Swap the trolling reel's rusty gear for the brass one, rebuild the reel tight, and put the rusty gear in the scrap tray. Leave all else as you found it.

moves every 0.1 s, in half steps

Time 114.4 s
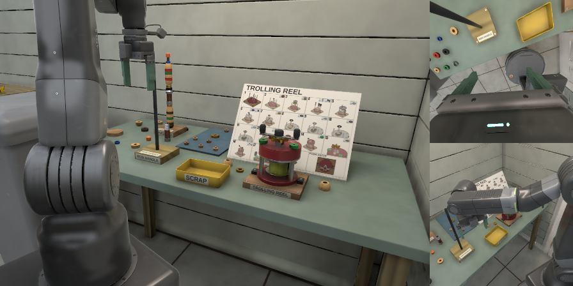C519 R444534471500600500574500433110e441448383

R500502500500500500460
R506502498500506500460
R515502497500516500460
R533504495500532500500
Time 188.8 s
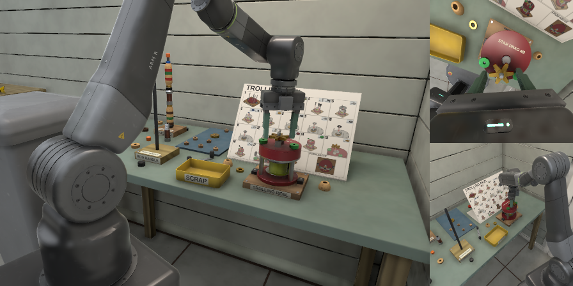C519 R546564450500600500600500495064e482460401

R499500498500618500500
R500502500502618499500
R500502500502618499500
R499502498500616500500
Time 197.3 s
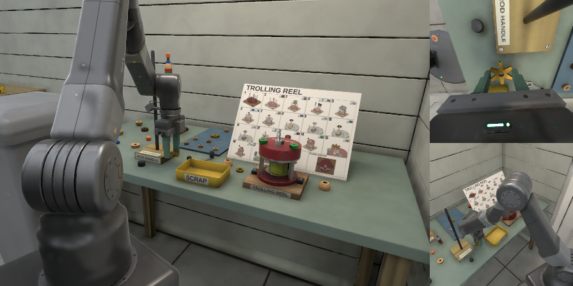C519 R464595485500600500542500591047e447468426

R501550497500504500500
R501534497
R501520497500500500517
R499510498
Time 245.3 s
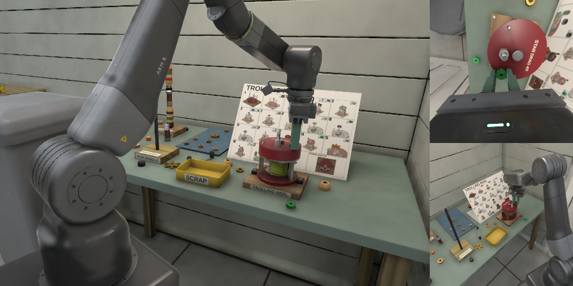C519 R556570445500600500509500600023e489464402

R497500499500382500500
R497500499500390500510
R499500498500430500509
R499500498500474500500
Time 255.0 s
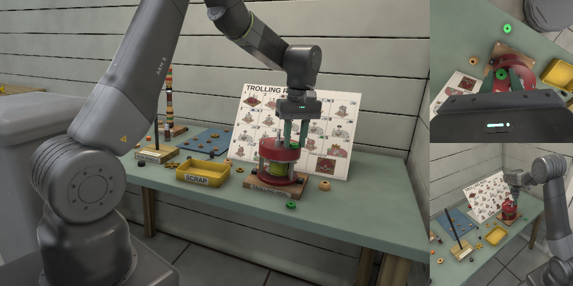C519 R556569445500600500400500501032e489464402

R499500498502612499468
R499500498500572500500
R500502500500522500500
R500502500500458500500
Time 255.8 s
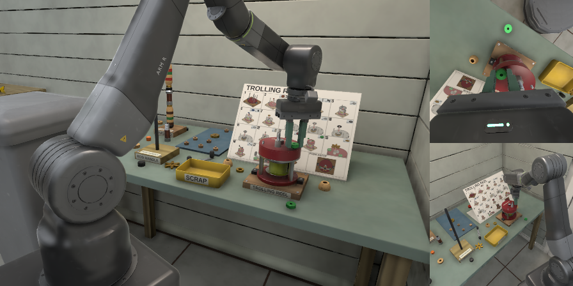C519 R556569445500600500403500476023e489464402

R500500500500380500500
R500500500500380500500
R499500498500380500500
R499500498500380500500
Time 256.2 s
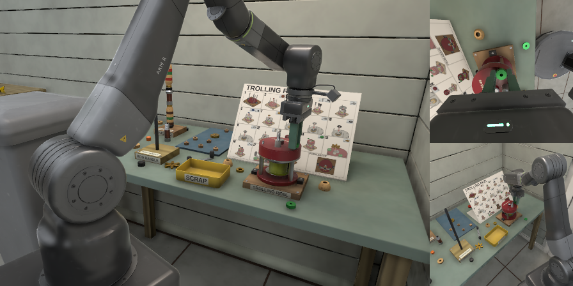C519 R556569445500600500458500409023e489464402

R499500498500380500500
R500500500500382500500
R500500500500382500500
R500500500500380500500
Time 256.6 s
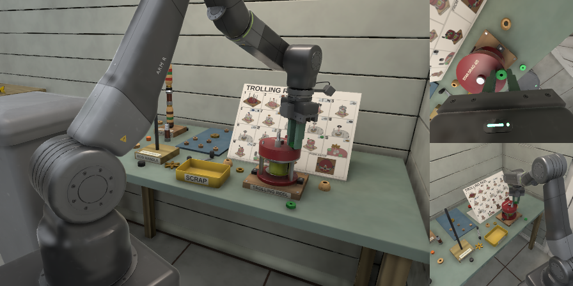C519 R556569445500600500534500406023e489464402

R500500500500380500500
R500500500500380500500
R500500500500380500500
R499500498500382500500
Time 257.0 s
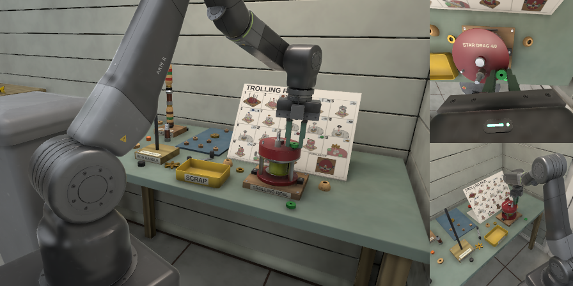C519 R556569445500600500598500480023e489464402

R499500498500382500500
R499500498500380500500
R500500500500380500500
R500500500500380500500
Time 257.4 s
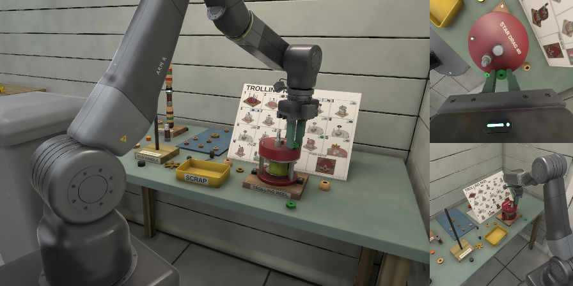C519 R556569445500600500577500564023e489464402

R500500500500380500500
R500500500500382500500
R500500500500382500500
R500500500500380500500
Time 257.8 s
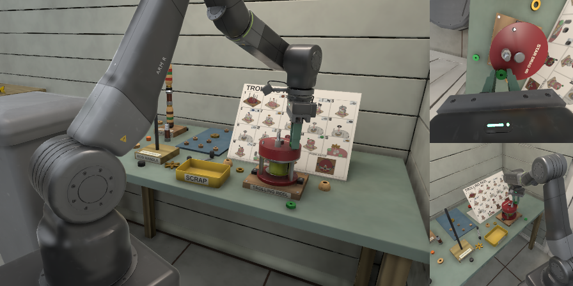C519 R556569445500600500499500600023e489464402

R500500500500388500510
R500500500500430500509
hold
R500500500500496500500
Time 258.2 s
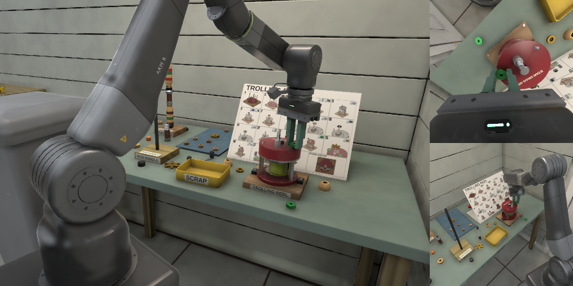C519 R556569445500600500447500585031e489464402

hold
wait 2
R497502499
hold
R499502498
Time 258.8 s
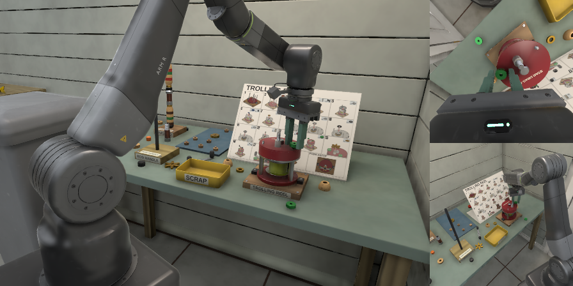C519 R556569446500600500447500585032e489464402

hold
R499502498500508500500
R499500498500550500500
R499500498500594500500
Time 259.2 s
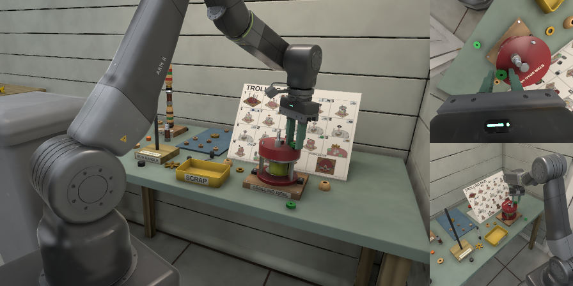C519 R556569445500600500471500596032e489464402

R500500500500614500500
R500502500500618500500
R499502498499620498500
R497502499499620498500
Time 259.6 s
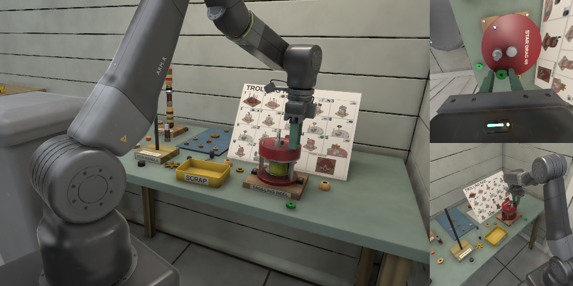C519 R556569445500600500556500583032e489464402

R498500501502618499500
R500500500502618499500
R499502498500618500500
R499502498500618500500
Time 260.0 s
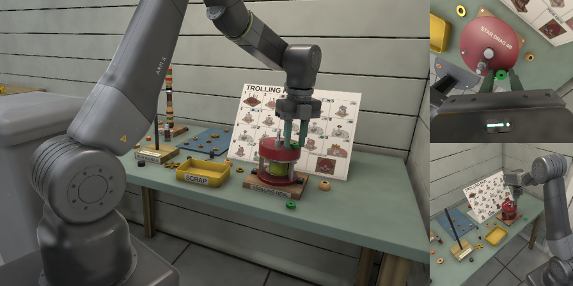C519 R556569445501600500598499520032e489464402

R499502498500620500500
R499500498501620502500
R499500498501618502500
R500502500500618500500
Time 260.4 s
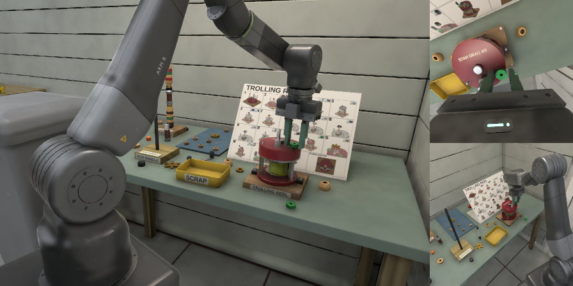C519 R556569445500600500569500428032e489464402

R498502501500618500500
R498502501500618500500
R499500498500620500500
R499500498500620500500
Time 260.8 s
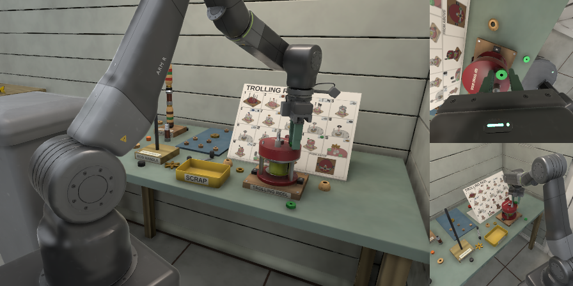C519 R556569445500600500487500401032e489464402

R499500498502618499500
R500502500502618499500
R500502500500618500500
R499502498500618500500
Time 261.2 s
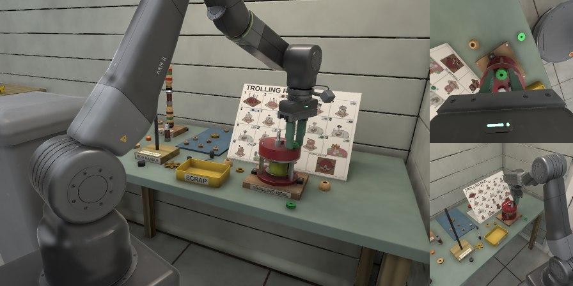C519 R556569445500600500421500439032e489464402

R499500498500618500500
R499500498500620500500
R500502500500620500500
R498502501500610500468
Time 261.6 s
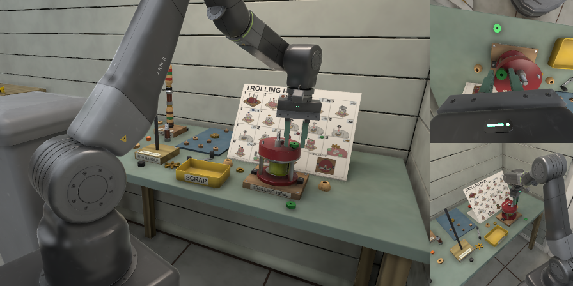C519 R557569445500600500406500533032e489464402

R497502499500572500500
R499500498500522500500
R499500498502462499500
R500500500502414499500
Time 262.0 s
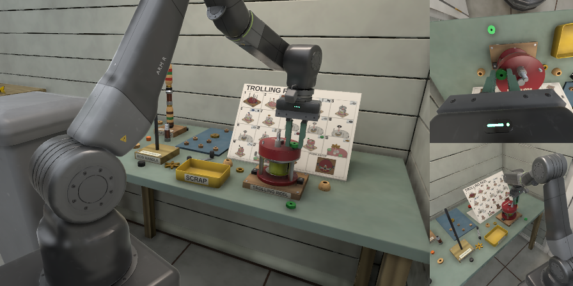C519 R556569445500600500406500533023e489464402

R500500500500392500500
R500500500500388500500
R500500500500390500500
R500500500500390500500
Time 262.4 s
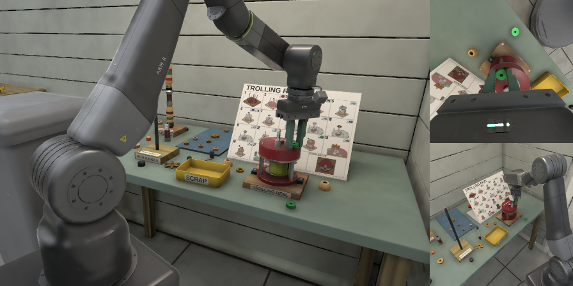C519 R556569445500600500412500453023e489464402

R500500500500388500500
R500500500500388500500
R498500501500390500500
R497500499500390500500
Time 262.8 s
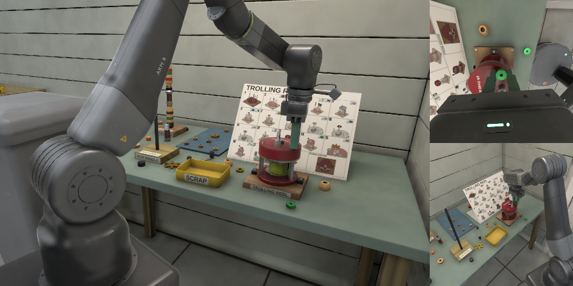C519 R556569445500600500476500403023e489464402

R499498498500390500500
R499496498500390500500
R499496498500388500500
R499494498500396500500
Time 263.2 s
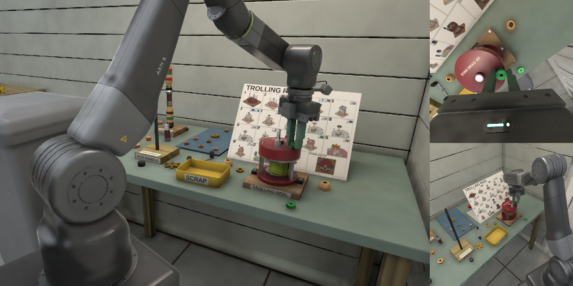C519 R556569445500600500556500417023e489464402

R499494498500436500500
R499494498500478500500
hold
hold
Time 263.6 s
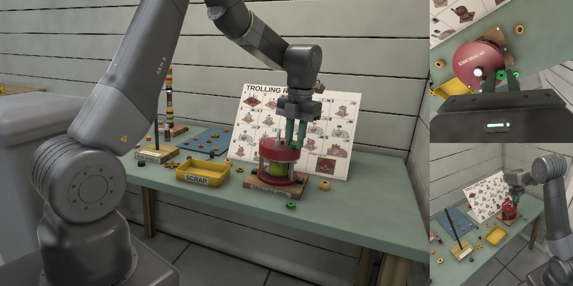C519 R556569445500600500570500429023e489464402

R499494498500454500500
R499494498500406500500
R499494498500390500500
R499494498500390500500
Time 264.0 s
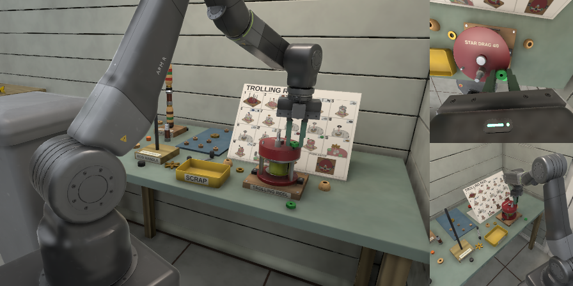C519 R557568445500600500599500486023e489464402

R497498499500390500500
R497504499500390500500
R499502498500390500500
R499502498500390500500
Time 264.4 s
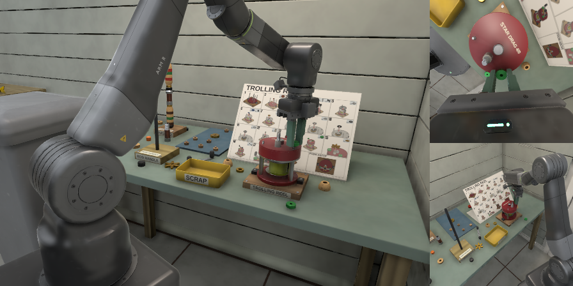C519 R556568445500600500577500563023e489464402

R499502498500390500500
R498502501500388500500
R500500500500388500500
R499500498500390500500
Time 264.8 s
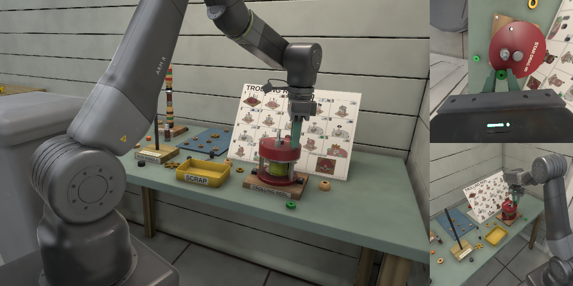C519 R556568445500600500504500600023e489464402

R499500498500390500500
R499502498500396500500
R500502500500436500500
R499502498502478499500
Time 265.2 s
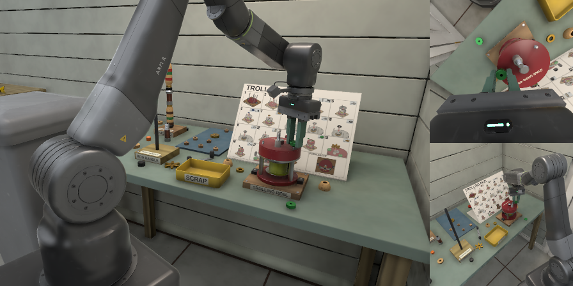C519 R556568445500600500448500585023e489464402

hold
R499500498500500500500
hold
hold
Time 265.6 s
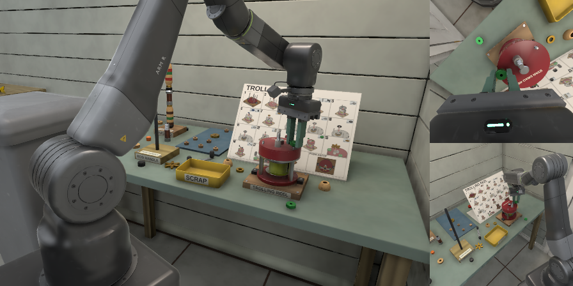C519 R556568445500600500447500585023e489464402

R498490501
R498476501
R499460498
R499452498
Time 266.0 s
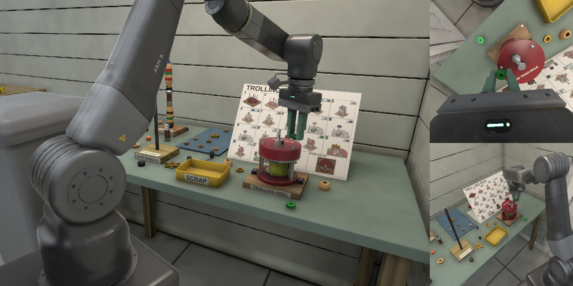C519 R556562445500600500447500585023e487462400

R501460497500506500500
R503476498500516500500
R517494496500538500500
R533506492500564500500
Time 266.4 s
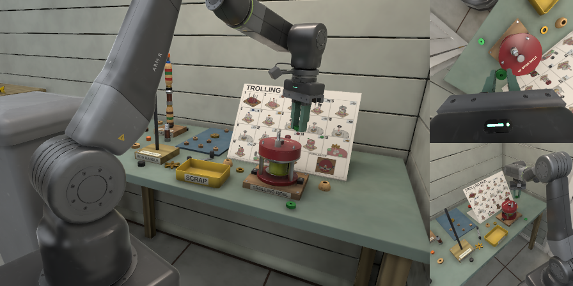C519 R559557445500600500466500594023e487461399

R550518488500586500500
R562526487500600500500
R566534487500606500500
R569536485502608499500
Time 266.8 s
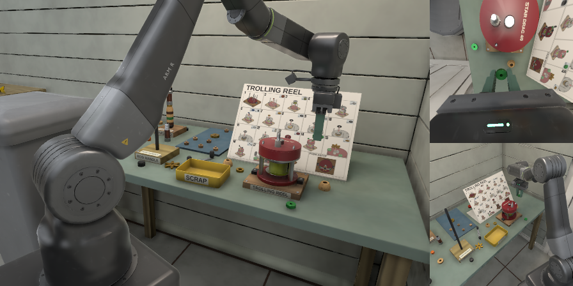C519 R573563442499600500540500592023e496468401

R569538485501608497500
R571540484499608498500
R571542484500608500500
R571540484502606499500
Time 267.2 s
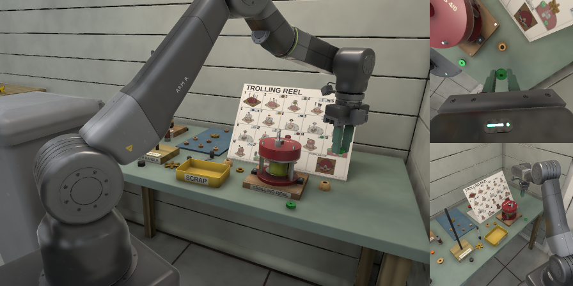C519 R588571439500600500594500534023e508477404

R569542485502606499500
R568544486500608500500
R563544486500608500500
R560546486499608498500
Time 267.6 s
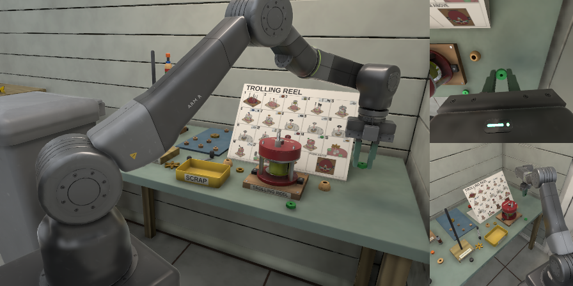C519 R603581436500600500589500455023e520490405

R556550486499608498500
R550552488502606499500
R539552490502600499500
R530550494502588499500
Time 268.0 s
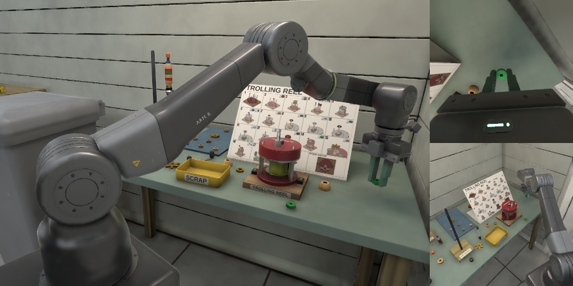C519 R613592434500600500533500406023e529503406

R515542497499562498500
R505530497499538498500
R500530500500518500500
R499532498
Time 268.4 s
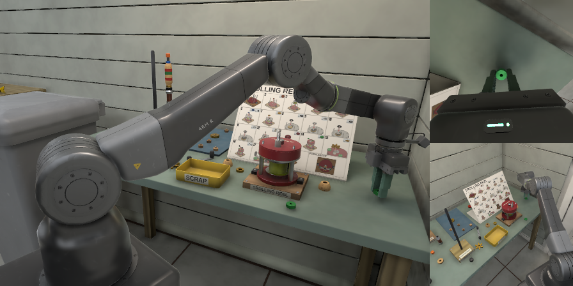C519 R615600433500600500508500400023e532509406

R497528499
R497518499502500499510
R498508501
hold
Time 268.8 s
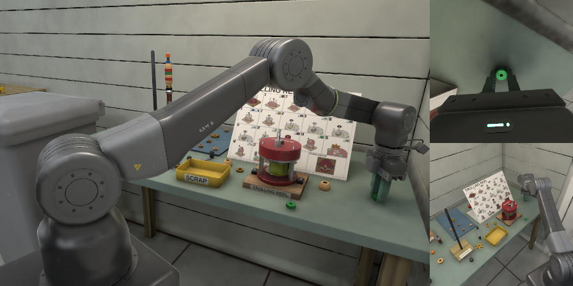C519 R615603433500600500508500400023e533511407

hold
hold
hold
R499500498
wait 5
R498500501
hold
R497500499
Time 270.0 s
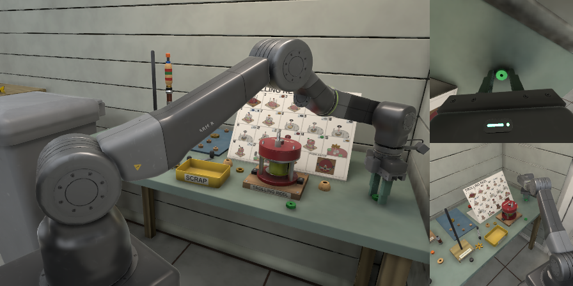C519 R615603433500600500508500400033e533511407

hold
hold
R497488499
R497476499
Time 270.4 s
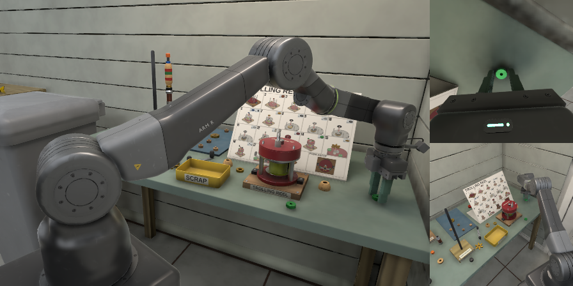C519 R615601433500600500508500400033e533510407

R497468499500496500500
R494464502500492500500
R478450507500482500500
R458440514500472500500
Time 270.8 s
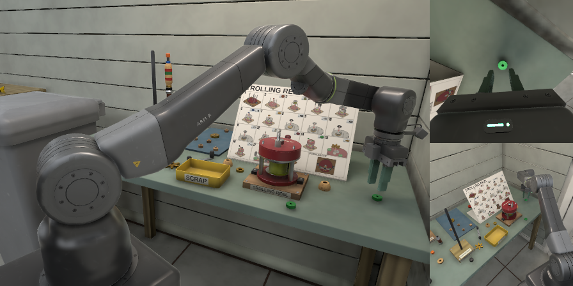C519 R613593434500600500515500401033e530505406

R439436520500466500500
R423436525500464500500
R415440528498464501500
R412446530498464501500
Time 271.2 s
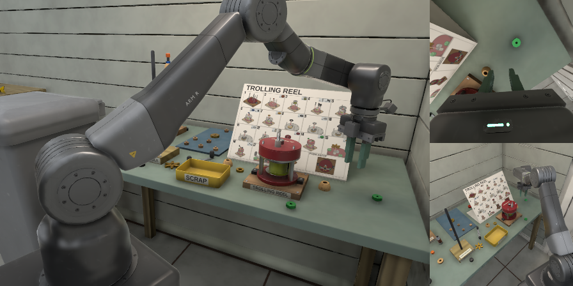C519 R596578440500600500544500410033e518488406

R412450530500464500500
R409452530500464500500
R406454529500464500500
R408456531500464500500
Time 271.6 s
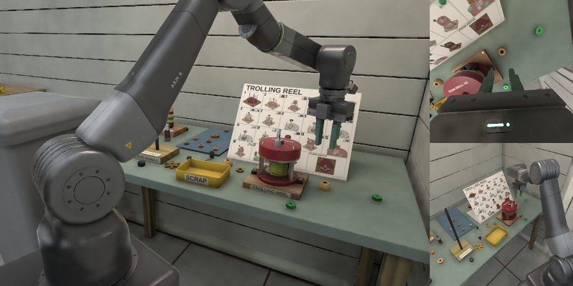C519 R576568447501600500567500425033e503474406

R408458531498464501500
R409460530498464501500
R413464528501466502500
R419470526501468502500
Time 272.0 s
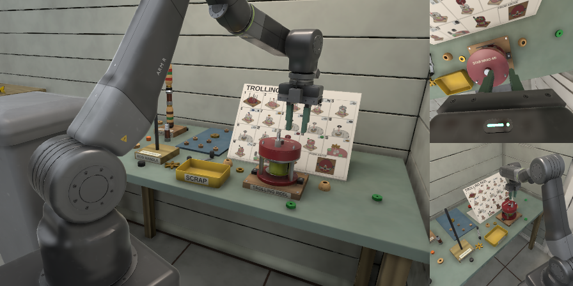C519 R557559453501600500584500446033e489465404

R437484521500472500500
R458498514500480500500
R480518506499490503500
R494536502
